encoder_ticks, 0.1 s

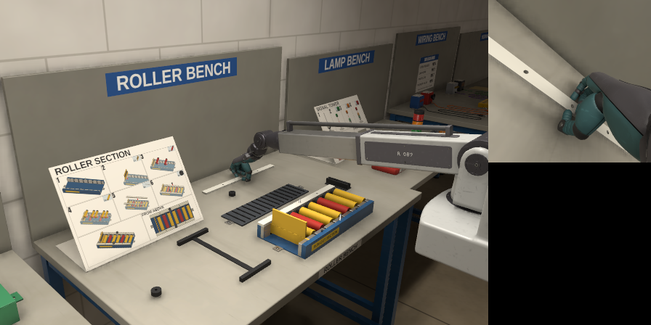R joints 0 80 308 2 -42 -3, 938 16 -4, 1 0 -100, 100 4 1, 8, tips 17 29 104, 18 67 104, 7 36 87, -9 32 78, -19 32 70. Torso joints 694. Base. Camera -245 1182 704, 66 -66 -35, -70 -71 1
2051,2957,308,2072,1566,2010,8,17,29,104,18,67,104,7,36,87,-9,32,78,-19,32,70,694,0,0,2048

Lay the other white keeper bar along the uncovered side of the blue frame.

2051,2955,308,2072,1563,2009,0,18,32,102,19,62,103,7,34,83,-8,31,74,-17,31,66,693,0,0,2048
